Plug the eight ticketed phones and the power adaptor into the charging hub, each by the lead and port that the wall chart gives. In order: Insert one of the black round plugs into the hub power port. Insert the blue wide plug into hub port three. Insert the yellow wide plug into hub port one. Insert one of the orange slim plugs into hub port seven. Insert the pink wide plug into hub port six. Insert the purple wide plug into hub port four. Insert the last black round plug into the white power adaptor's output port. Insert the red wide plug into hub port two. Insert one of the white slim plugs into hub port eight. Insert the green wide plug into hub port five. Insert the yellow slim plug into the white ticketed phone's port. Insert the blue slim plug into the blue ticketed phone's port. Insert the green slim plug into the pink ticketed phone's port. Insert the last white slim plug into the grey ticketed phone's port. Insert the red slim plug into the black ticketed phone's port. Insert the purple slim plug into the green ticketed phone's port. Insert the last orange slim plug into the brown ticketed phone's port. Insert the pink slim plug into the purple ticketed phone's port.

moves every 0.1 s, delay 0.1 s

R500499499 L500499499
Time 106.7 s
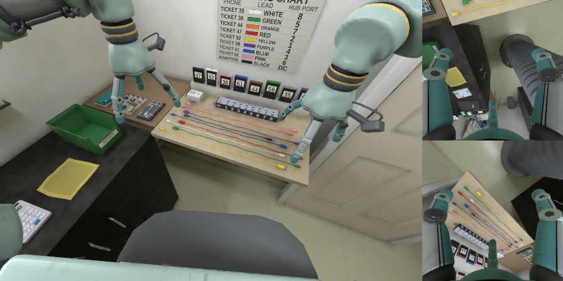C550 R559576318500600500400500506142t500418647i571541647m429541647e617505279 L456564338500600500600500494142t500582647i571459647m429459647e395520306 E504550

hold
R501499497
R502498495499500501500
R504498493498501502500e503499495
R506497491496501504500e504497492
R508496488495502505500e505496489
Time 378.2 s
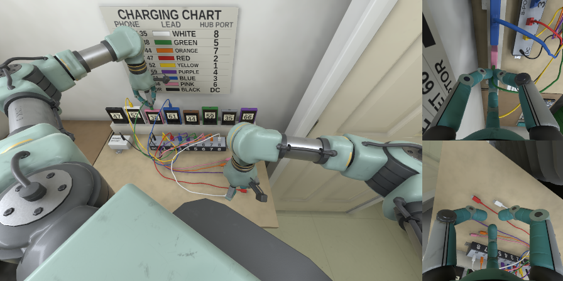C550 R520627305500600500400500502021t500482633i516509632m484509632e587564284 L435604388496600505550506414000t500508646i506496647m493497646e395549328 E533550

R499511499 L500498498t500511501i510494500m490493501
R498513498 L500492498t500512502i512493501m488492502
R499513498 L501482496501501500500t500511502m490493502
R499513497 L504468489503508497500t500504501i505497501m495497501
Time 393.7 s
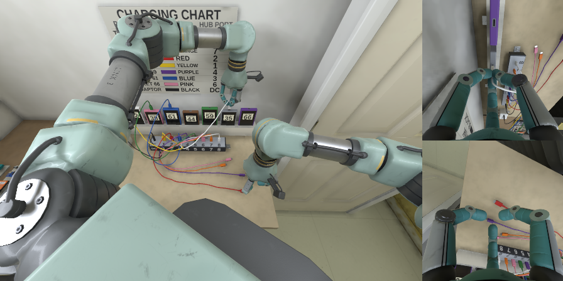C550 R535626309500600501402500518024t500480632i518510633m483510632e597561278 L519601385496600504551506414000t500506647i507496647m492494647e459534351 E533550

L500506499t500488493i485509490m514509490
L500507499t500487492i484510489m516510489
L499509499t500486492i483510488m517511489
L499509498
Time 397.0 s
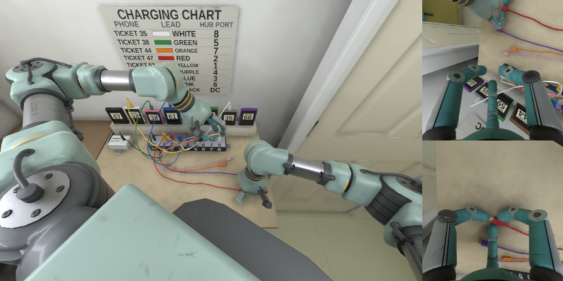C550 R533647309500600500402500518020t500482632i516509632m484509632e594579275 L503601339559581502435549442025t500520646i518489647m482490647e399551331 E533550

L495506486504512496500
hold
hold
hold
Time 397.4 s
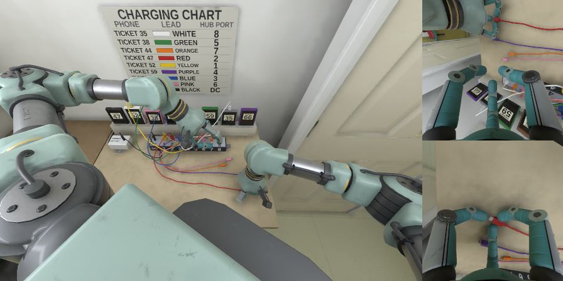C550 R533647309500600500402500518020t500482632i516509632m484509632e594579275 L502603336562579499431553451025t500520646i518489647m482490647e396552328 E533550

Rt500504500i497498500m503498500
Rt500505500i496498500m504497500
R500499498
Rt500504500i496498500m504498500
Rt500504500i501500500m500501500
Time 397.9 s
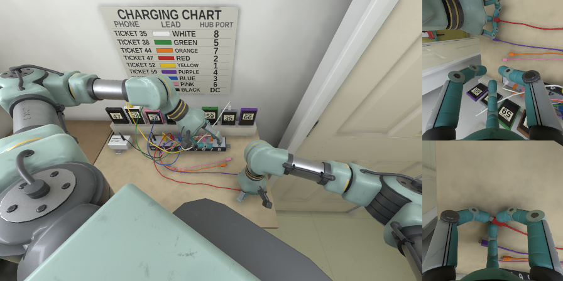C550 R533647309500600500402500518013t500486632i513507632m487507633e594579275 L502603336562579499431553451025t500520646i518489647m482490647e396552328 E533550

Rt500504500
Rt500500499i497499498m503499498 L501499498
Rt500501498i494497497m506496497
R500498499
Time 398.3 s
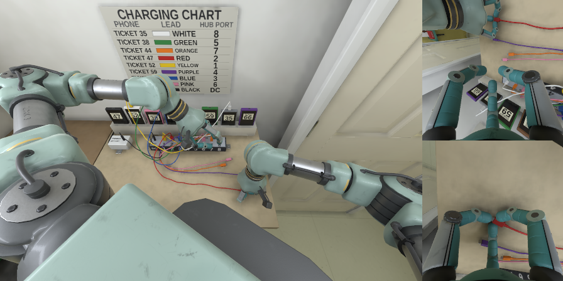C550 R533647309500600500402500518011t500489632i513507632m487508632e594579275 L502603336562579499431553451025t500520646i518489647m482490647e396552328 E533550

Rm505497497
Rm505498497
hold
hold
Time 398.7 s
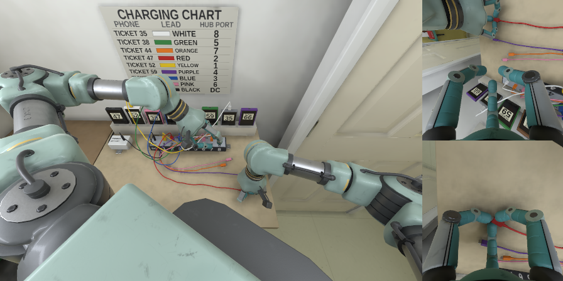C550 R533647309500600500402500518010t500488631i513506633m487506633e594579275 L502603336562579499431553451025t500520646i518489647m482490647e396552328 E533550

R500495498 L505498498t500504500i503499500m497498500
R500491499 L509498498
R501484501500499502500 L515498498
R501479505500499505500 L519498498
R502475513501498513500 L522498498
